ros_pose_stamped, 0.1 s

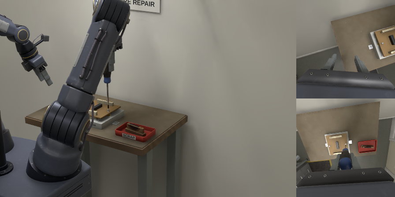R 475 -50 217, 0 0 -100, -4 -100 0, 29. L 462 245 119, 39 -16 -91, -37 -93 0, 58. Base. Camera -914 -1062 769, 80 48 -37, 52 -86 0
right_pose: {position: {x: 0.4754, y: -0.0495, z: 0.2171}, orientation: {x: 1.000, y: -0.018, z: 0.002, w: 0.000}}
right_gripper: {position: 0.0289}
left_pose: {position: {x: 0.4617, y: 0.2447, z: 0.1193}, orientation: {x: 0.959, y: -0.184, z: 0.213, w: 0.042}}
left_gripper: {position: 0.0583}
base: {forward: 0.0000, left: 0.0000, turn_left: 0.000}

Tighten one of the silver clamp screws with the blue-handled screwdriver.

right_pose: {position: {x: 0.4758, y: -0.0489, z: 0.2170}, orientation: {x: 0.985, y: 0.170, z: 0.000, w: 0.001}}
right_gripper: {position: 0.0000}
left_pose: {position: {x: 0.4617, y: 0.2448, z: 0.1193}, orientation: {x: 0.959, y: -0.184, z: 0.213, w: 0.042}}
base: {forward: -0.0001, left: 0.0000, turn_left: 0.000}
